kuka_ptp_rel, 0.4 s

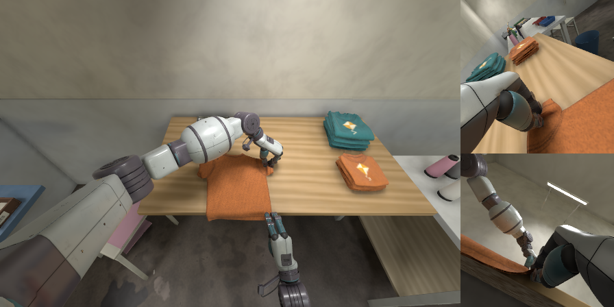R joints -12 2 -3 107 -6 44 6, 460 -148 9, 97 14 -18, 18 3 98, 0, tips 20 46 154, 29 62 155, 7 60 154. L joints 78 13 -71 73 81 -61 -44, 710 -177 22, -1 -1 -100, 4 100 -1, 0, tips 21 -48 155, 30 -67 156, 5 -65 155. Torso joints 489. Base. Head 0 48. Camera 188 0 673, 67 0 -74, 0 -100 0

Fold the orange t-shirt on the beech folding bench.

L: PTP_REL {A1 -0.01, A2 0.11, A3 0.01, A4 0.17, A5 -0.02, A6 -0.03, A7 0.06}
L: SET_thumb({thumb_x 3.8, thumb_y -27.7, thumb_z -12.7})
L: SET_index({index_x -1.3, index_y 16.5, index_z -8.4})
L: SET_middle({middle_x 0.8, middle_y 7.8, middle_z -5.0})
